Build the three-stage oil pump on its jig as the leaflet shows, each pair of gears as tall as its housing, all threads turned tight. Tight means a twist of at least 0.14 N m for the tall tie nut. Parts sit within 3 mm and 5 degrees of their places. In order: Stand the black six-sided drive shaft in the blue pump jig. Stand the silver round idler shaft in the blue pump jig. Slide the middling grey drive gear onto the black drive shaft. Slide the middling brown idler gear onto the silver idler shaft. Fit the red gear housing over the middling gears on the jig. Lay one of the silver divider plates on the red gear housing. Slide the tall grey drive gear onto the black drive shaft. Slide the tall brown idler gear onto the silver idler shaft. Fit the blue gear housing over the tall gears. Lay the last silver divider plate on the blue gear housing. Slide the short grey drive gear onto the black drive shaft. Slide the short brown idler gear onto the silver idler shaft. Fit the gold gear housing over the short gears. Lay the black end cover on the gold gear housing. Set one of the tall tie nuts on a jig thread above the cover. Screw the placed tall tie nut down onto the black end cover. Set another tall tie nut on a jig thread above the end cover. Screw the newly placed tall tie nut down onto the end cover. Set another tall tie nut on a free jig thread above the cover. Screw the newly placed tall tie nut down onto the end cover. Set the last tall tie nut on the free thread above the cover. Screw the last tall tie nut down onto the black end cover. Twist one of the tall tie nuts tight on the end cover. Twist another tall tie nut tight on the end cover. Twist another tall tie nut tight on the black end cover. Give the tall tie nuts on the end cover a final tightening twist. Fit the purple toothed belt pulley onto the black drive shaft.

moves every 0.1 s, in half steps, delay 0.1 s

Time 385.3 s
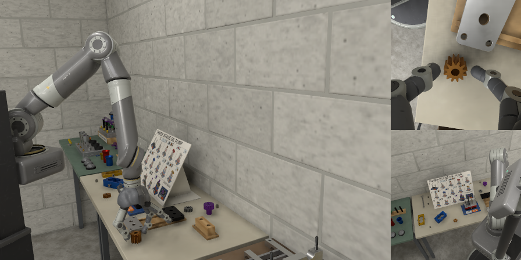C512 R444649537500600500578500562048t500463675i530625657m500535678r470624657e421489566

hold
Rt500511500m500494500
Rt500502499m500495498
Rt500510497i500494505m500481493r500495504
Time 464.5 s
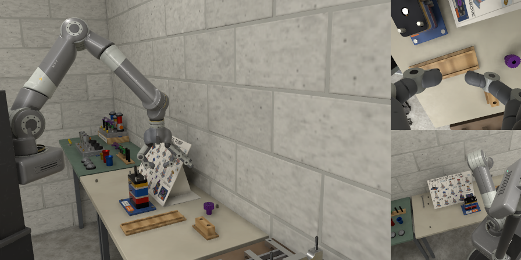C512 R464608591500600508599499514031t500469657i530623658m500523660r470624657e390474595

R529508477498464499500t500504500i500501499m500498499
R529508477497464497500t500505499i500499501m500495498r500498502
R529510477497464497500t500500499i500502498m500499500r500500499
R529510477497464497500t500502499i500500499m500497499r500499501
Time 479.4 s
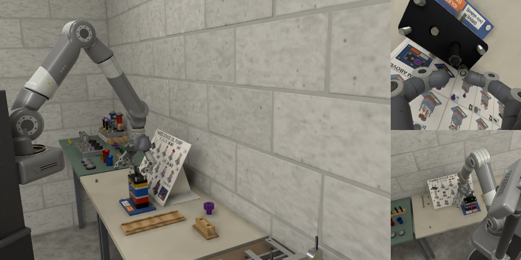C512 R437624627500600500413500549021t500478658i530625657m500523661r470625657e394474592

R461498507m500498499
R480500486m500501500
R481502474t500504499
R479500472t500505498
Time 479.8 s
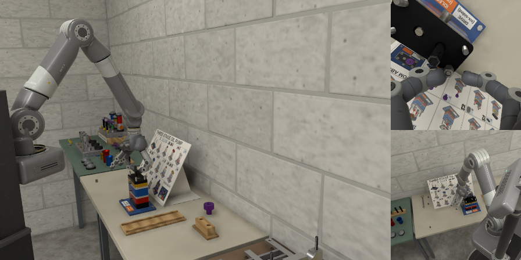C512 R432624629500600500413500548021t500474659i530625657m500519659r470625657e391473592

R504500472t500506498
R535500475t500507497e513504493
R537500493t500503499
R518500514t500500499
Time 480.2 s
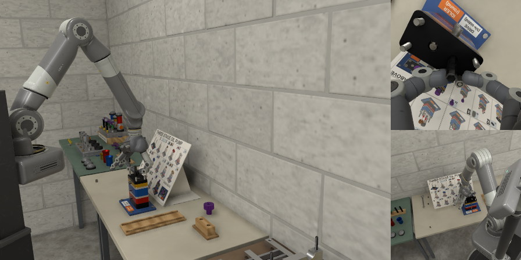C512 R434624623500600500413500549017t500479658i530625657m500519660r470625657e392472590

R516500525t500499500
R517500527m500495499
R492500527t500499501
R462500523m500494498
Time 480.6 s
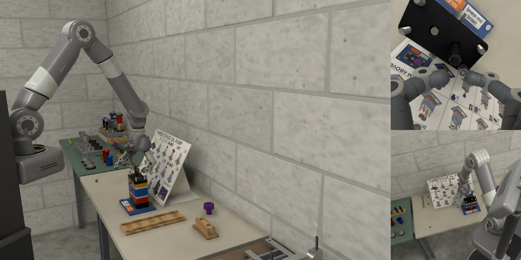C512 R437624628500600500413500549019t500479657i530625657m500521661r470625657e393474592

R463498507m500498499
R480500486m500501500
R480502474
R479500472t500505498
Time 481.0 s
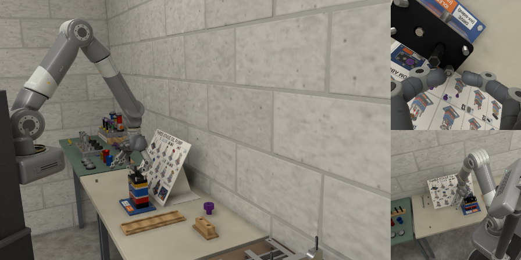C512 R432624629500600500413500549021t500474660i530625657m500519660r470625657e390473593

R504500472t500506497
R535500475t500507497
R537500493t500503498
R520500514t500500501
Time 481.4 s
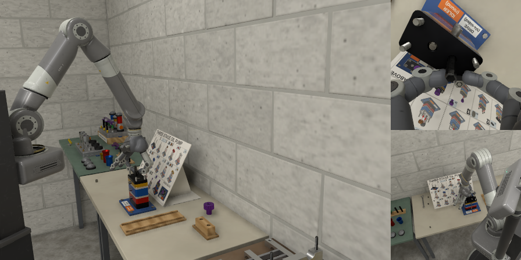C512 R434624623500600500413500549018t500479657i530625657m500519660r470625657e392472590

R516500525t500499501m500497499
R517500527m500495499
R491500525t500499500m500494498
R462500523m500494498
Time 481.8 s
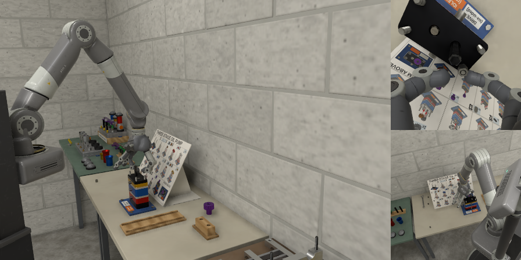C512 R437624628500600500413500549019t500479658i530625657m500521661r470625657e393474592

R463500507m500498499
R480500486m500501500
R479502472
R475500473t500505498
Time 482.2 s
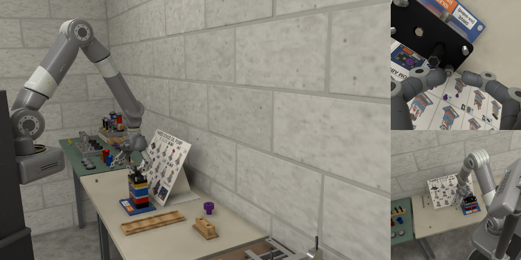C512 R432624629500600500413500548021t500474659i530625657m500518660r470625657e390473593

R478500487t500507497
Rt500507497
Rt500507497
hold
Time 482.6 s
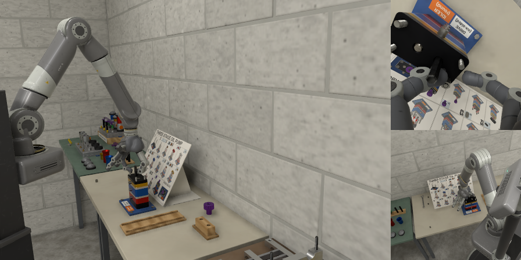C512 R429624625500600500413500549020t500476659i530625657m500519660r470625657e390471591

R503498503t500506497
R523498493t500506497
R543498482t500506497
R538498495
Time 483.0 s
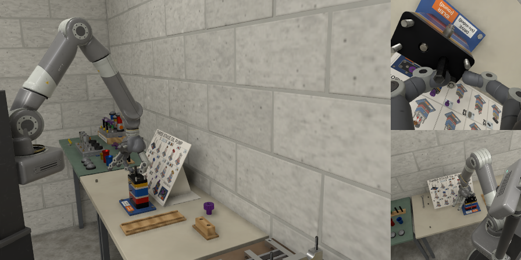C512 R433624624500600500413500549015t500481657i530625657m500519660r470625657e391472590

R520500514t500498501
R519500526t500496502
R517502527m500495499
R491500525m500494498
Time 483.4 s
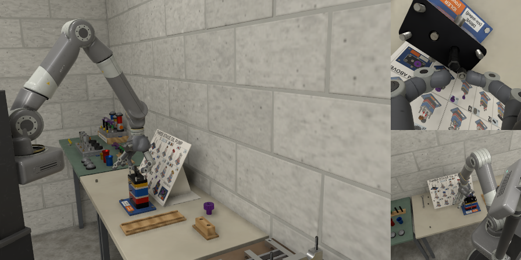C512 R437624627500600500413500548020t500480657i530625657m500523661r470625657e393473591

R462500523m500494498
R463500507m500498499
R478500487m500501500
R480502474
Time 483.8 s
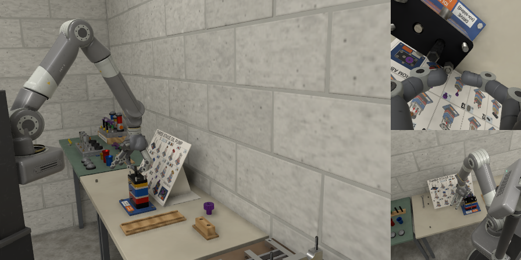C512 R433624630501600500412500548020t500475659i530625657m500518660r470625657e391473593

R479502472t500505498e488492495
R504500472t500506497
R535500475t500507497
R537500493t500503498
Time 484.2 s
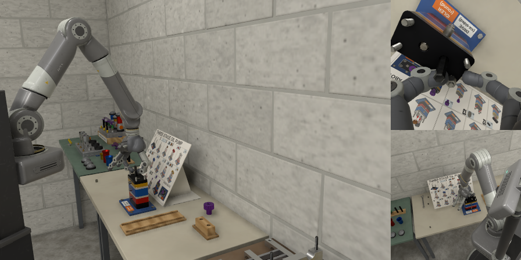C512 R433624624500600500413500549018t500478658i530625657m500519660r470625657e390472591

R520500514t500500501
R516500525t500499501
R516500525m500494498
R491500525t500499500
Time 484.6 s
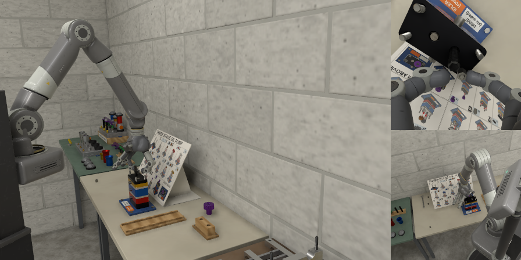C512 R437624627500600500413500549021t500479658i530625657m500524661r470625657e393474591

R463500525m500494498
R463498509m500498499
R478498487m500501500
R479502472
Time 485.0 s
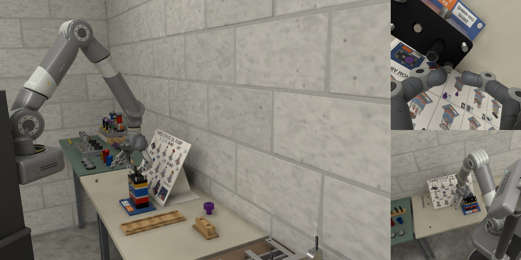C512 R433624630501600500413500548020t500474659i530625657m500518659r470625657e390473593

R479502470t500505498
R504500472t500507497
R536500477t500507497
R539500493t500503499
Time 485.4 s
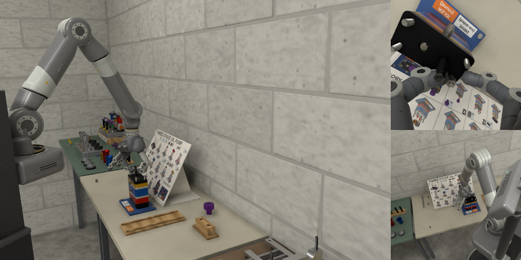C512 R432624624500600500413500549018t500478658i530625657m500519660r470625657e390472590

R519502512t500500501
R516500525t500499501
R517500527m500494499
R491500525t500499500m500494498
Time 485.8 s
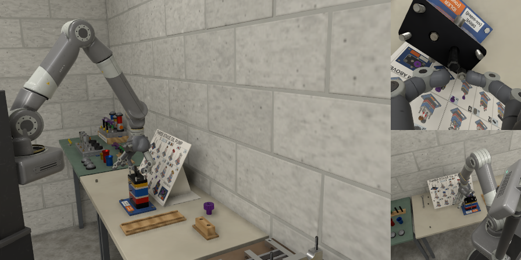C512 R437624627500600500413500549021t500479658i530625657m500523661r470625657e393474591

R460500524m500494498
R463498507m500498499
R480498486m500501501
R479502472m500502501
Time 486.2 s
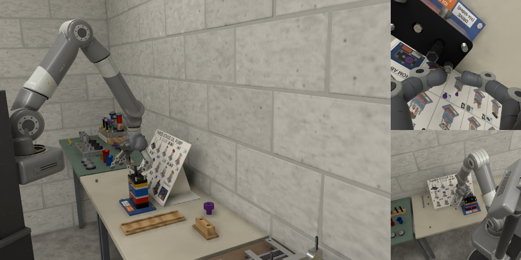C512 R433624630501600500412500548020t500474660i530625657m500518659r470625657e391473593

R477502473t500505498
R491500480t500507497
R513500487t500507497
R517500492t500506497
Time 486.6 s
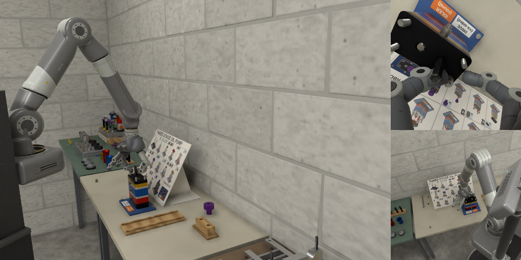C512 R431624625500600500413500549019t500478658i530625657m500519660r470625657e390472590

R507500496t500501500
Rt500499501
Rt500498501
R504500499
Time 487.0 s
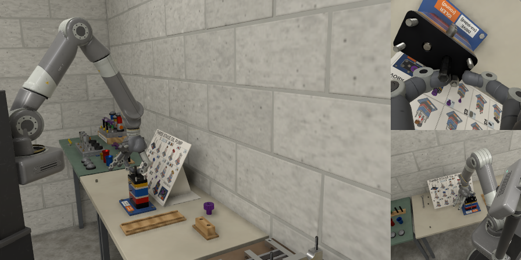C512 R432624624500600500413500549016t500480657i530625657m500519660r470625657e391472590

R513500493
R522500489t500499500
R519500502
R514500517
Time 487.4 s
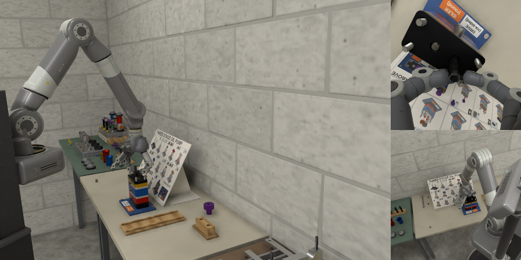C512 R435624623499600500413500549020t500479658i530625657m500522661r470625657e392472589

R516500525m500496498
R516500525
R492500527m500493497
R463500525m500493497e476494520
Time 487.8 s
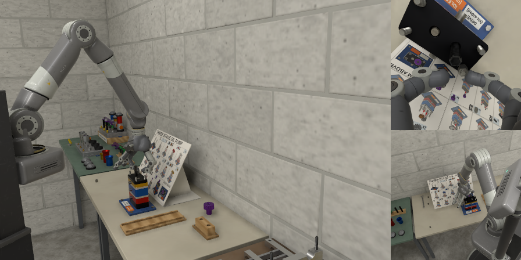C512 R437624628500600500413500549020t500478658i530625657m500522661r470625657e394474591

R463498509m500497499
R480498486m500501501
R480502474
R479502472t500505498
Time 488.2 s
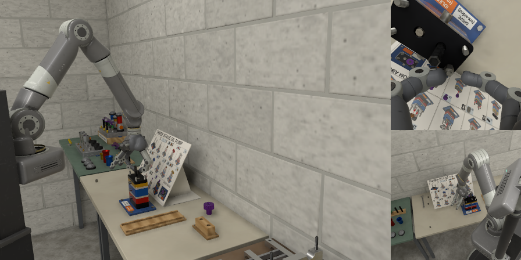C512 R432624628500600500413500549021t500474659i530625657m500518659r470625657e390473593

R504502474t500507497
R535500475
R537500493t500503499
R520500514t500500501
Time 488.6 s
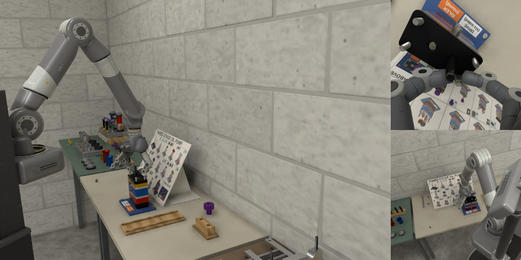C512 R435624623500600500413500549019t500480657i530625657m500522661r470625657e392472590

R516500525t500499501
R516500525m500495498
R491500525t500499500m500494497
R463500525m500494497
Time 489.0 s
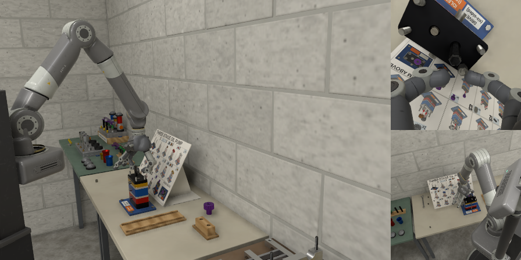C512 R437624628500600500413500549019t500479658i530625657m500522661r470625657e393474592

R463498509m500498499
R480500486m500501501
R479502472
R478502468t500505498
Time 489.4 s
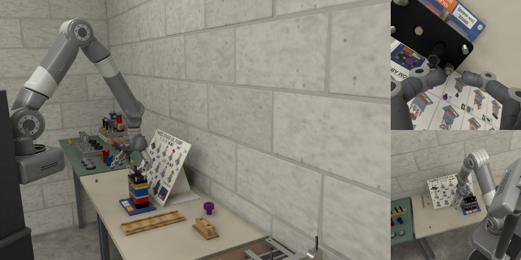C512 R432624629500600500413500548021t500474660i530625657m500518660r470625657e390473593

R504500472t500507497
R535500475t500507497
R537500493t500503499
R520502514t500499500
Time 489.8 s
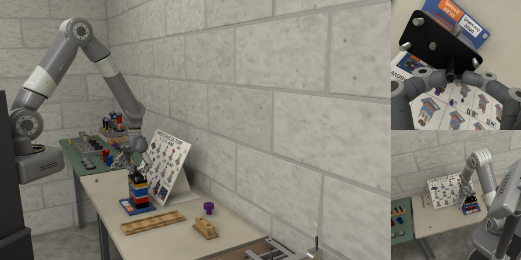C512 R435624623500600500413500549019t500480657i530625657m500521661r470625657e392472590

R516500525
R516500525m500495498
R491500525m500494498
R463498525m500494497
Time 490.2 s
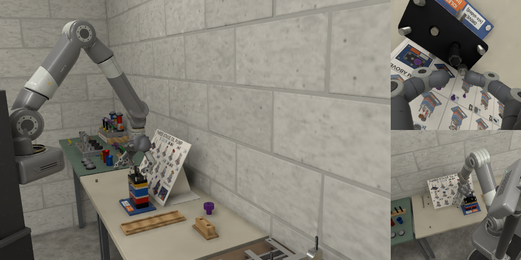C512 R437624628500600500413500549020t500479657i530625657m500522661r470625657e394474592

R463498509m500498499
R480500486m500501500
R479502472t500504499
R477502473
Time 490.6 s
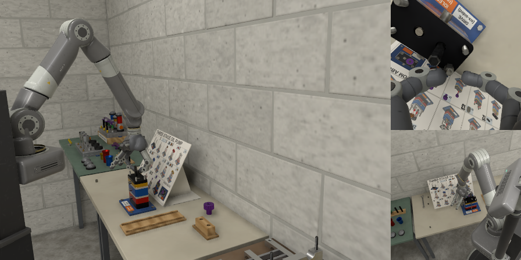C512 R432624629500600500413500548021t500474659i530625657m500518659r470625657e391473592

R491502480t500506498
R511502487t500507498
R517500492t500506498
Rt500501500
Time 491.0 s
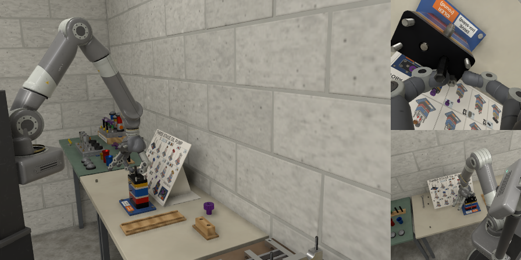C512 R432624624500600500413500549017t500479658i530625657m500519660r470625657e391472590

Rt500499500
hold
R504500499t500498500
R515500492
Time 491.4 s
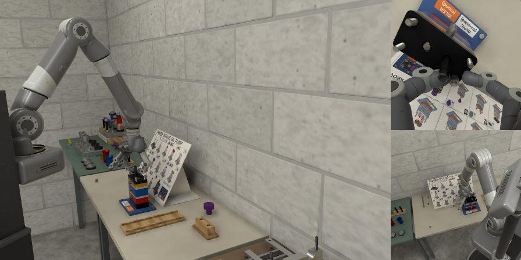C512 R432624624500600500413500549017t500479658i530625657m500519660r470625657e391472590

R522500489
R519500502
R514500517e499508515
R517500527m500496499e500510518
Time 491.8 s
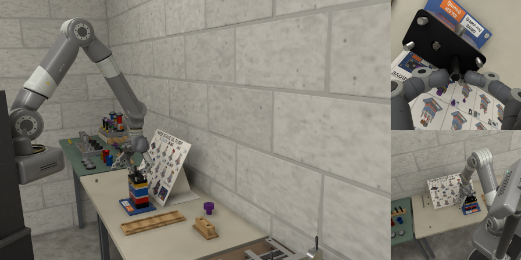C512 R436624624499600500413499549022t500478658i530625657m500523661r470625657e393472589

R517500527
R491500525m500493498
R462500523m500494498
R463498509m500498499
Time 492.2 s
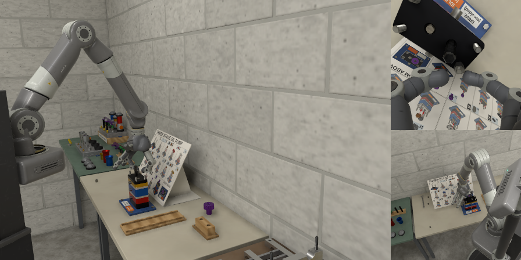C512 R435624629500600500413500549018t500478658i530625657m500519660r470625657e392474593

R480500486m500501500
R479502472t500504499
R479500472t500506498
R504500474
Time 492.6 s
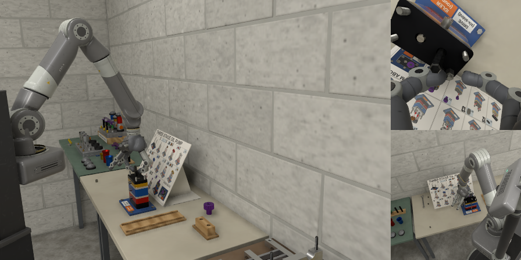C512 R431624627500600500413500549022t500474659i530625657m500519660r470625657e390472592

R535502475t500507497
R539502493t500503499
R520500514t500499500
R516498525
